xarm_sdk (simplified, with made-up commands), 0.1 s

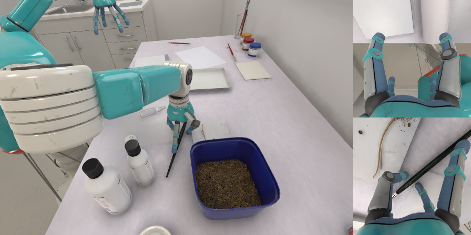R 347 -506 13, 0 -1 -100, -50 87 -1, 23, tips 0 -18 123, 92 0 112, 0 18 123, -96 0 109. L 418 -36 262, 0 0 -100, 0 -100 0, 126, tips 0 73 123, 73 0 123, 0 -73 123, -73 0 123. Camera 88 -803 444, 46 57 -68, 72 -69 -8
right.set_servo_cartesian([347.0, -505.8, 13.4, -179.5, -0.2, -150.0])
right.set_gripper_position(154)
right.move_thumb(0.0, -18.4, 123.1)
right.move_index(92.3, 0.0, 111.9)
right.move_middle(0.0, 17.8, 122.6)
right.move_ring(-95.9, 0.0, 108.9)
left.set_servo_cartesian([417.5, -36.3, 262.1, -180.0, 0.1, 0.1])
left.set_gripper_position(850)
left.move_thumb(0.0, 72.7, 123.1)
left.move_index(72.8, 0.0, 123.1)
left.move_middle(0.0, -72.8, 123.1)
left.move_ring(-72.8, 0.0, 123.1)

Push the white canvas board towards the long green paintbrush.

right.set_servo_cartesian([347.7, -505.8, 18.1, -179.5, -0.2, -150.0])
right.set_gripper_position(152)
right.move_thumb(0.0, -18.2, 122.6)
right.move_index(97.3, 0.0, 106.9)
right.move_middle(0.0, 17.6, 122.9)
right.move_ring(-96.2, 0.0, 108.9)
